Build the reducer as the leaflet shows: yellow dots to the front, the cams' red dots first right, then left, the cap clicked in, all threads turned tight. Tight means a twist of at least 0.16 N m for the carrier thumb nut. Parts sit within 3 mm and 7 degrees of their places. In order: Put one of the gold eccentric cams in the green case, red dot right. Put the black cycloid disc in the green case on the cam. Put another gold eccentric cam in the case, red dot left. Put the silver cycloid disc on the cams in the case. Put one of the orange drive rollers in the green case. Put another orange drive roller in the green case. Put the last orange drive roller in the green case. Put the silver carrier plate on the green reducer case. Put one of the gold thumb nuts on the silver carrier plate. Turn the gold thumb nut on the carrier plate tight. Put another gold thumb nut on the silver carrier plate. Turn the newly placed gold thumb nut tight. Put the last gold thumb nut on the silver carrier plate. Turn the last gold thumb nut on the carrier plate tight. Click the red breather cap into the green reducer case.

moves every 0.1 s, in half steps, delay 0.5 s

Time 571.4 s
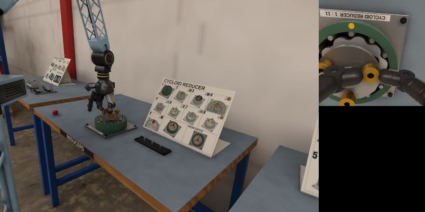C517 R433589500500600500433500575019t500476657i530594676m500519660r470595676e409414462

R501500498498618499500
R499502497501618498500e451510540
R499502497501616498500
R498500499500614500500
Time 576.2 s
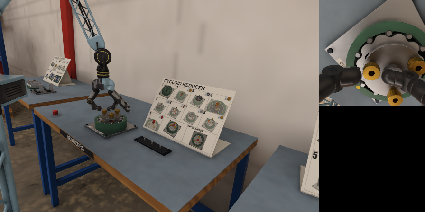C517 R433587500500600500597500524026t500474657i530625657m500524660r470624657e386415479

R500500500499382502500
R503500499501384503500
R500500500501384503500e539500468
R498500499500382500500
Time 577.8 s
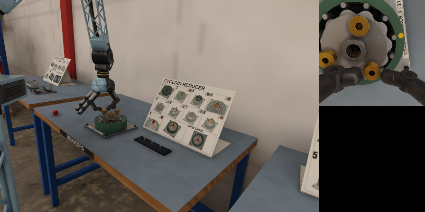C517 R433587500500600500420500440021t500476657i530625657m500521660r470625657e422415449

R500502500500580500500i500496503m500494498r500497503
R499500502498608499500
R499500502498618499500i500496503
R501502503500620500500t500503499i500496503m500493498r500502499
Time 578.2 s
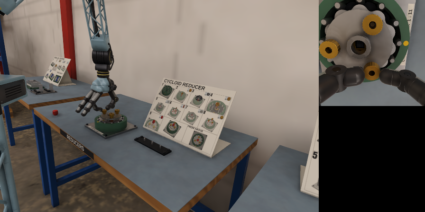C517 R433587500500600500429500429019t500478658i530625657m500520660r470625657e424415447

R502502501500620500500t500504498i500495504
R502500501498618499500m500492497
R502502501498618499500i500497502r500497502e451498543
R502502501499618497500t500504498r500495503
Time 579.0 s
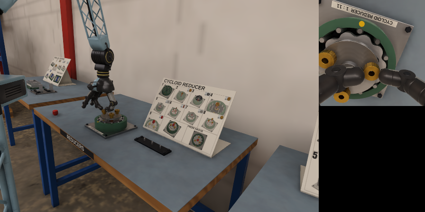C517 R433587500500600500418500558018t500478658i530616664m500519660r470619662e410412459

R501502498498618499500
R501502498500618500500t500507496i500497502m500487494r500497502
R501502498500618500500
R501502498498616499500t500508495i500497501m500486493r500497502
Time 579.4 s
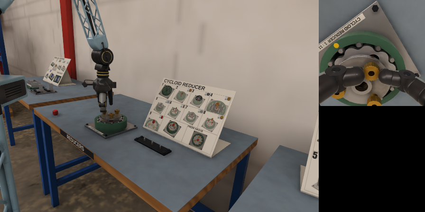C517 R433587500500600500494500600018t500478658i530613666m500519660r470614665e400412467

R499502497498612499500
R499502497498608499500t500510495i500498501m500485493r500497502
R499500497500604500500e451518540
R498500499501602498500t500511494i500498502m500483492r500497502
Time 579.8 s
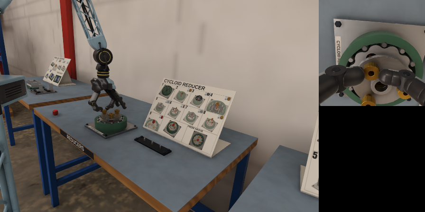C517 R433587500500600500574500567018t500478658i530612667m500519660r470612667e392413474

R498502499498600499500t500512494i500497502m500482491
R498502499498598499500t500512493m500481490r500497501
R497502501498596499500
R499502502500596500500t500513493i500498501m500479489r500498501
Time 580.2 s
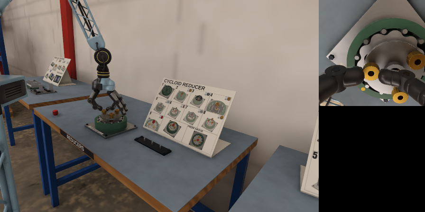C517 R434587500500600500599500488018t500478658i530608669m500519660r470609669e382416482

R499502502500594500500t500514492i500497502r500498501
R499502502500592500500m500478488
R499502502498590499500i500497502m500477487r500497502
R499502502498588499500
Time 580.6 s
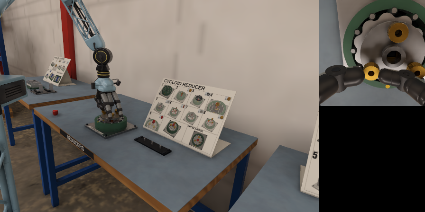C517 R434587500500600500563500423018t500478658i530606670m500519660r470606671e372421490

R499502502500588500500t500515491i500497501m500475486r500497502
R501502503500588500500t500512493i500498501m500479489r500498501e463530528
R500502504500588500500t500505498i500501500m500492497r500500499
R500502504500586500500t500499500i500502499m500499500r500502499
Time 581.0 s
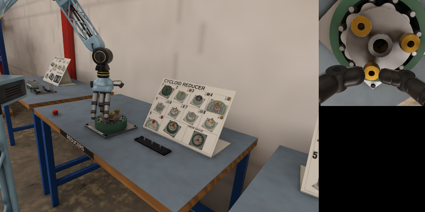C517 R433587499500600500497500400018t500478658i530603672m500519660r470603672e364426496

R500502504500576500500m500501500r500502499
R501502503498544499500t500498500
Rm500501500
Rt500496500m500503500
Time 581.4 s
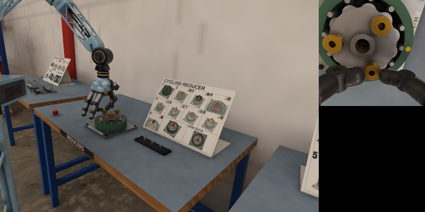C517 R433587499500600500435500424018t500478658i530600674m500519660r470601674e356432502

Rt500496500m500504500
Rm500504500
R500500500500488500500i500508496m500502500r500507496
R500500500500456500500i500514491m500500499r500514491e511488492
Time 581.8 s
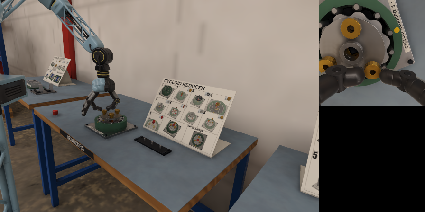C517 R433587500500600500406500467019t500478658i530602673m500521661r470602672e351437505

R500500500500426500500i500516489r500516489
R500498500500414500500t500501500i500513490m500499500r500514490
R500498500500412500500t500501500i500510492r500510492e527472478
R500498500500412500500
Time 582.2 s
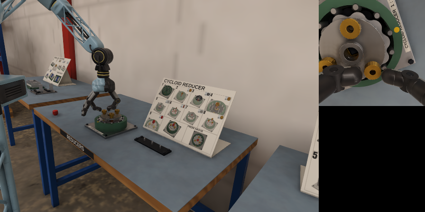C517 R433587500500600500406500467026t500474658i530602673m500524661r470602672e351437506

R498500499500412500500i500504497r500504497
R500500500499412502500
R500500500499410502500i500501499
R500500500500408500500e537474472
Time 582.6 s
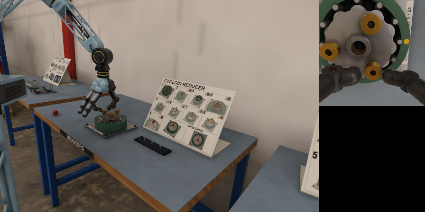C517 R433587500500600500431500428027t500474658i530618663m500524660r470618663e355433502

R498498499502408501500
R498498499502406501500i500503497
R500500500500404500500
R501500498500402500500
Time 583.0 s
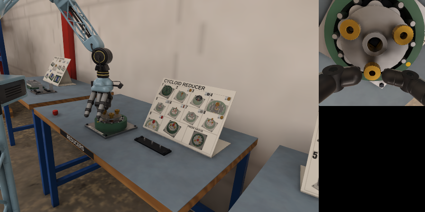C517 R433587500500600500491500400026t500474658i530625657m500524660r470625657e362427497

R500500500499400502500
R501500498499398502500
R500500500500396500500
R498498499502396501500
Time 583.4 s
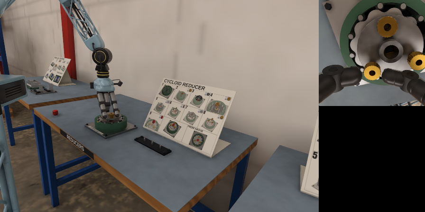C517 R433587500500600500557500418026t500474658i530622660m500524660r470625657e371421490

R498498499501394503500
R500500500499390502500
R500500500500386500500e537492472
R500500500500386500500
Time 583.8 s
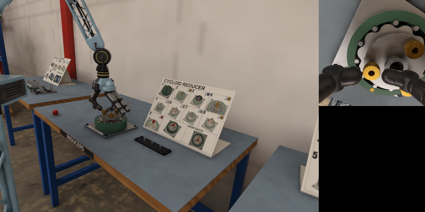C517 R433587500500600500598500480026t500474658i530622659m500524660r470625657e380417484

R501500498502384501500
R501500498501384503500
R501498498499384502500
R500500500500384500500
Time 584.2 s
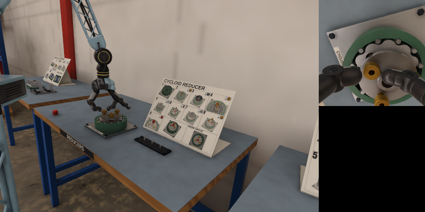C517 R433587500500600500581500558026t500474658i530622659m500524660r470625657e390414476

R499500502502384501500
R501500498502384501500
R501500498500382500500
R500500500500382500500
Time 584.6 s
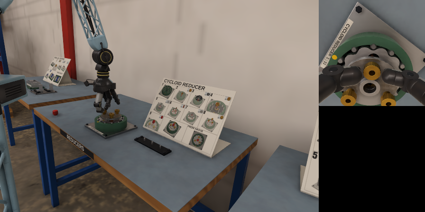C517 R433587500500600500507500600026t500474658i530622659m500524660r470625657e399412469

R499500502499384502500
R500500500499384502500i500502498m500499500e540508466
R500500500502386501500t500504500m500495500
R498500499502388501500t500505500
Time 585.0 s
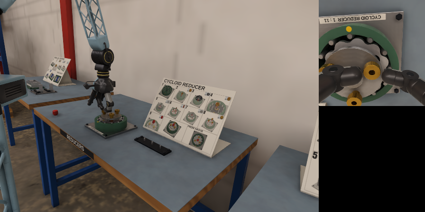C517 R433587500500600500427500568026t500474658i530623659m500524660r470625657e408412461

R501500498500418500500m500495500
R500500500500464500500t500504500m500494500
R499500502t500499500m500499500
Rt500501498i500502498m500494497r500499501
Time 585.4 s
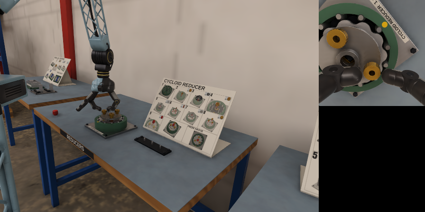C517 R433587500500600499401500486026t500474658i530622659m500524660r470625657e416413454

Rt500503497i500501499m500493496r500497502
R500502500500530500500t500503498i500500499m500493497r500497503
R500500500500576500500i500500499r500497502
R499500502500606500500i500501499r500495504
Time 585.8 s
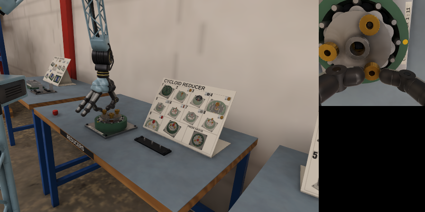C517 R433587500501600500426500433018t500478658i530621660m500520661r470625657e422415449

R501500503500616500500t500504498i500502498r500496503
R502500501500618500500m500493497r500495504
R502500501498618499500t500505498i500503498m500492497
R502502501498618499500m500491496r500496503
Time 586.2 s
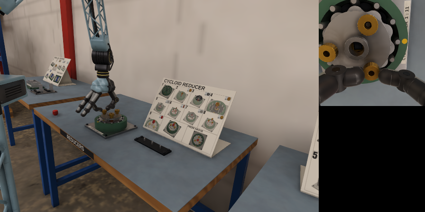C517 R433587499500600500420500439018t500478658i530620662m500519660r470622659e422415449

R502502501499618497500t500506497i500503498m500490495r500497502e452498541
R502502501499620497500m500489495r500497502
R502502501500620500500i500499501m500488495
R503502499500618500500t500507496r500498502
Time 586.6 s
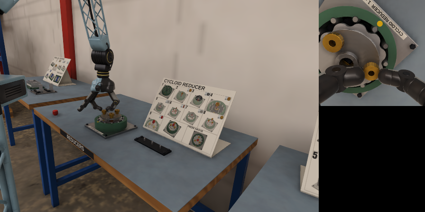C517 R433587500500600500402500518017t500478658i530616665m500519660r470618662e414413456

R503502499498616499500i500499500m500487494r500497502e455504540
R503502499498618499500t500508496i500499500m500486494
R501502498500618500500
R501502498501618498500t500509495i500495504m500485493r500498501
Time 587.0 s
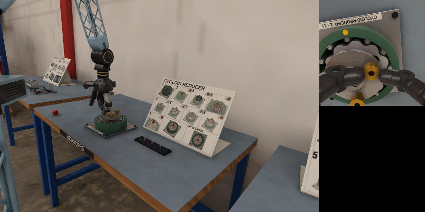C517 R433587500500600500453500588017t500478658i530618663m500519660r470614666e404412464

R501502498498618499500t500510495i500492505m500484492r500498501
R501502498498614499500
R499502497498610499500t500511494i500496502m500483491r500498501
R499502497498606499500i500497502m500482491r500498502e450518542
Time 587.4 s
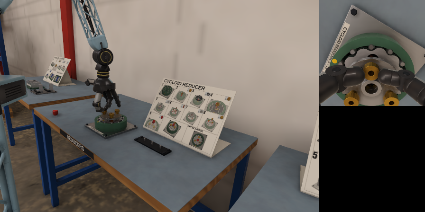C517 R433587500500600500539500592017t500478658i530616664m500519660r470611668e396413471

R499502497500604500500
R498502499501602498500t500512493i500497502m500481490r500497502
R498502499498600499500
R497502501498598499500t500513492i500497501m500480488r500499500
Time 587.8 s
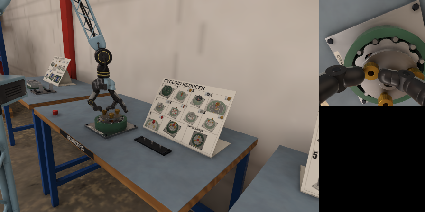C517 R434587500500600500596500529017t500478658i530609669m500518660r470608669e387415479

R497502501498596499500i500497502m500479488r500498501
R499500502500594500500e454528537
R499500502500594500500t500514492i500498501m500477487r500497502
R499502502500594500500
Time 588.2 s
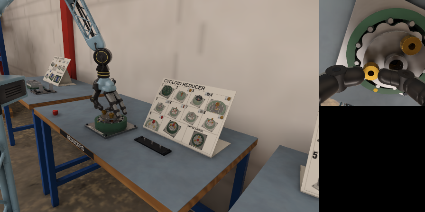C517 R434587500500600501587500452017t500478658i530606671m500518660r470607671e377418486

R497502501498592499500t500515491i500497501m500476485r500497501
R496502503498590499500i500498501m500474484r500497501
R496502503500588500500
R498504504500588500500t500516490i500497502m500473483r500498501
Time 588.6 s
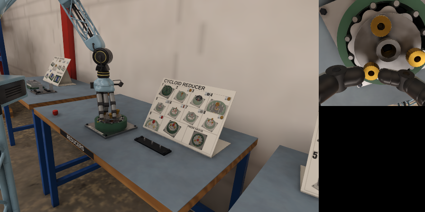C517 R434587499500600500533500406017t500478658i530603672m500519661r470604672e368424494

R500504504500588500500e464534527
R497504505500588500500i500497502m500472482r500497502
R500504504500580500500t500517489i500497501m500471481
R502504501500550500500
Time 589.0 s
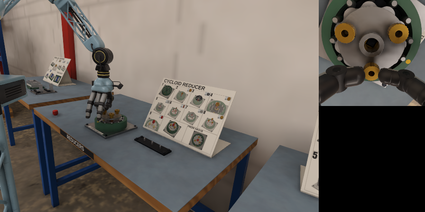C517 R434587499500600500465500406017t500479658i530600673m500519661r470600674e359429500

Ri500498501r500497501
hold
hold
R501502503t500512493m500478488
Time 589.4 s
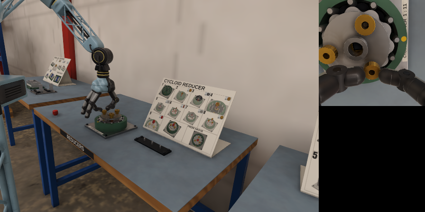C517 R433587500500600500415500447017t500479658i530598675m500519661r470598675e353436504

R502500501t500504498m500493497r500501500
Rt500499500m500500501
Rm500501500
R502500501t500498500m500501500
